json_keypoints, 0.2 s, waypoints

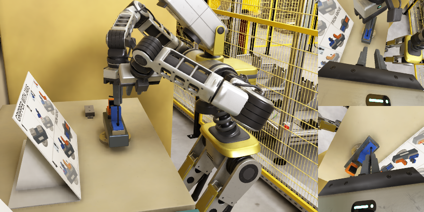R 397 61 188, 0 0 -100, 62 79 0, 4. L 377 209 272, 0 -70 -71, -100 0 0, 22. Base. Camera 607 1196 611, -28 -89 -36, -96 29 3
{"right": {"points": [397.2, 60.9, 308.5, 389.7, 51.1, 188.5, 404.6, 70.1, 188.5]}, "left": {"points": [376.5, 293.6, 357.7, 355.9, 209.2, 272.4, 397.5, 209.4, 272.3]}, "base": [0.0, 0.0, 0.000]}

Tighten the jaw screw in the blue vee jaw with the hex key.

{"right": {"points": [397.2, 58.8, 308.5, 395.4, 49.6, 188.4, 398.9, 69.3, 188.5]}, "left": {"points": [376.6, 293.6, 357.7, 356.0, 209.2, 272.4, 397.6, 209.4, 272.3]}}
